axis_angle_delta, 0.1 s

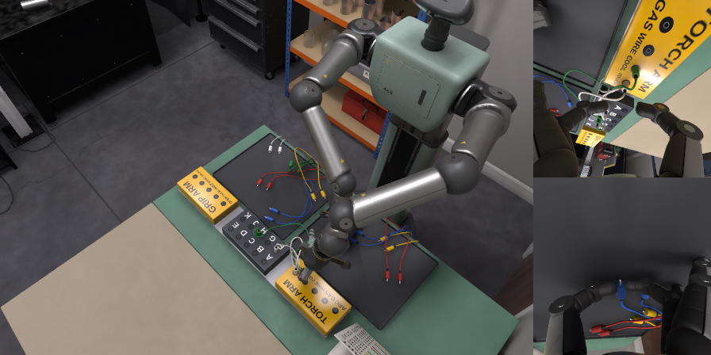R 470 132 4, -16 21 -96, -94 -33 8, 7, tips 0 -15 127, 23 97 134, 0 9 129, -23 82 143. L 698 125 140, 4 -27 -96, 92 39 -7, 36, tips 0 27 129, 23 -102 129, 0 -26 130, -23 -101 130. Base. Camera 1116 421 1271, -39 -44 -81, -73 68 -1

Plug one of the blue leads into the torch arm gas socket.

right position: 0.0 0.0 -0.3; rotation: 0.61 -0.79 0.03 0.4; gripper: 0.0; thumb: 0.0 1.5 -0.9; index: 0.0 -0.6 0.5; middle: 0.0 -2.5 -1.7; ring: 0.0 -0.4 0.1
left position: 0.0 0.0 0.0; rotation: -0.10 0.16 -0.98 0.3; gripper: 3.6; thumb: 0.0 0.0 0.0; index: 0.0 0.0 0.0; middle: 0.0 0.0 0.0; ring: 0.0 -0.2 -0.1
base: 0.0 0.0 0.0
